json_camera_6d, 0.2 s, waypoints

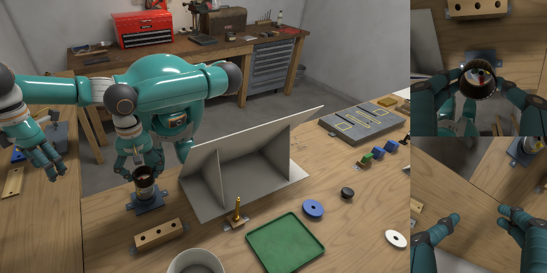R -393 78 555, 1 78 62, 88 29 -37, 59, tips 0 -39 146, 12 38 147, -12 37 147. L -177 106 633, 2 79 61, -94 22 -25, 49, tips 0 33 145, 12 -33 146, -12 -34 146. Base. Camera 603, -1 -78 -62
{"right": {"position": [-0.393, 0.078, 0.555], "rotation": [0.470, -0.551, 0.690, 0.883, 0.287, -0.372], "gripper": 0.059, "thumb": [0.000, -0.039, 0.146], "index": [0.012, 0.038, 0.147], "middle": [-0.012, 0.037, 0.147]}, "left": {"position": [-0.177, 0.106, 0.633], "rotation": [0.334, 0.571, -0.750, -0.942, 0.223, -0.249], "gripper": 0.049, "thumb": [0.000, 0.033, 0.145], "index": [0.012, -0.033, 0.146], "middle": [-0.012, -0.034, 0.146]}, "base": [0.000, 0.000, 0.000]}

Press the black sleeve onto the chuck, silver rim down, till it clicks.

{"right": {"position": [-0.393, 0.078, 0.555], "rotation": [0.470, -0.551, 0.690, 0.883, 0.287, -0.372], "gripper": 0.060, "thumb": [0.000, -0.039, 0.146], "index": [0.012, 0.038, 0.147], "middle": [-0.012, 0.038, 0.147]}, "left": {"position": [-0.186, 0.108, 0.641], "rotation": [0.334, 0.571, -0.750, -0.942, 0.223, -0.250], "gripper": 0.034, "thumb": [0.000, -0.005, 0.129], "index": [0.012, -0.001, 0.135], "middle": [-0.012, -0.001, 0.135]}, "base": [0.000, 0.000, 0.000]}
